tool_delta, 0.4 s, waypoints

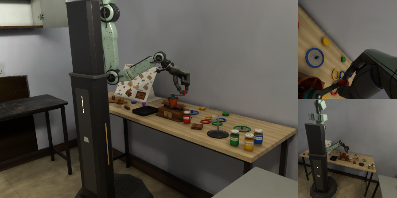R 210 392 1698, 17 87 -46, 93 2 37, 6, tips 24 38 149, 26 72 150, 8 54 76, -13 52 67. Base. Camera 1391, -1 25 97, 100 3 0

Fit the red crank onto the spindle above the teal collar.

R487485507517500531494t503526491i500476490m500500500r500499500 B501500500
